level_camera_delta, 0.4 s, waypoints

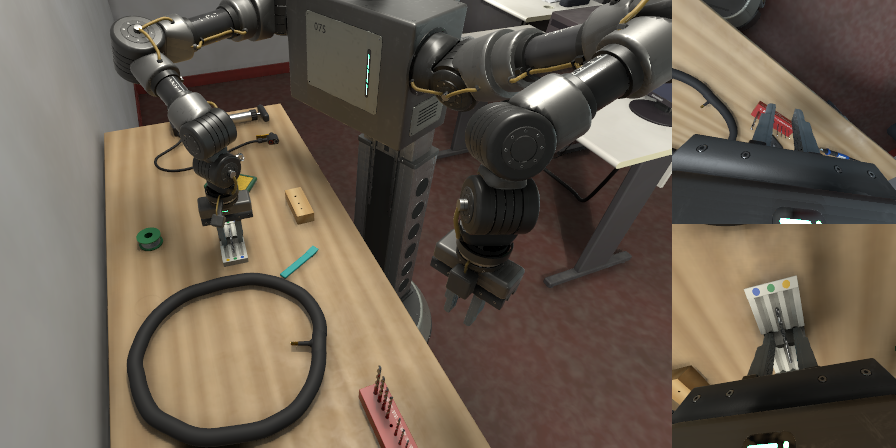R -233 744 748, 0 100 0, -96 0 -29, 26. L 198 550 406, 0 100 0, 72 0 -70, 24. Base. Camera 762, 1 68 73, 100 -2 0

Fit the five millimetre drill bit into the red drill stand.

R500500500500500500474 L500500500500500500500 B500500500
